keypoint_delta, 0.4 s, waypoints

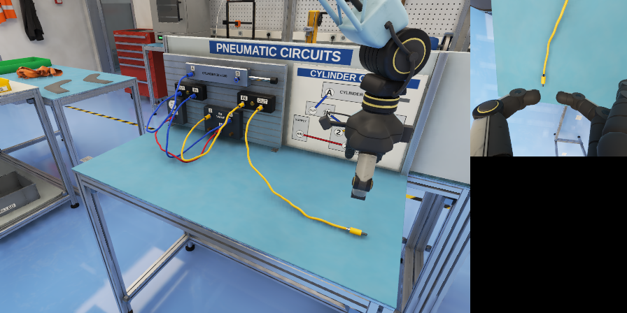R 267 350 504, -1 100 0, 41 0 91, 26, tips 0 -26 158, 30 125 157, 0 23 160, -30 125 157. Base. Camera 1268, 0 48 88, 100 1 0

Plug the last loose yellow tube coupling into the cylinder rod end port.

R513506481500501504500501495t500500500i500500500m500500500r500500500 B500500500
